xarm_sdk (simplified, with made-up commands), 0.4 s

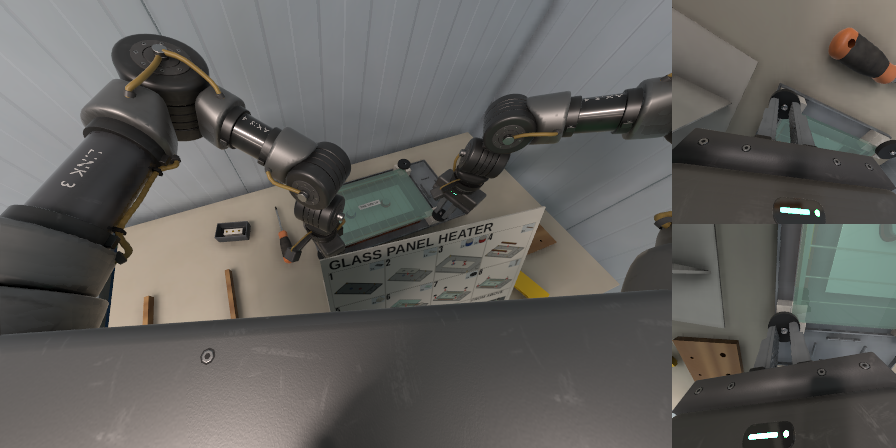R 451 -339 902, 0 0 -100, 82 57 0, 17. L 346 8 904, 0 0 -100, 87 49 0, 17. Base. Camera 116 -6 1454, 49 -3 -87, -6 -100 0
right.set_servo_cartesian([450.9, -339.4, 902.5, -180.0, 0.0, 124.5])
right.set_gripper_position(128)
left.set_servo_cartesian([345.8, 8.4, 903.8, -179.9, 0.1, 119.6])
left.set_gripper_position(129)
base.move(0.0, 0.0, 0.0)

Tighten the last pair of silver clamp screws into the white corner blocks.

right.set_servo_cartesian([451.0, -338.2, 903.2, -179.9, 0.1, 130.0])
right.set_gripper_position(0)
left.set_servo_cartesian([346.1, 9.0, 903.6, -179.8, 0.1, 125.0])
left.set_gripper_position(0)
base.move(-0.2, 0.0, 0.0)
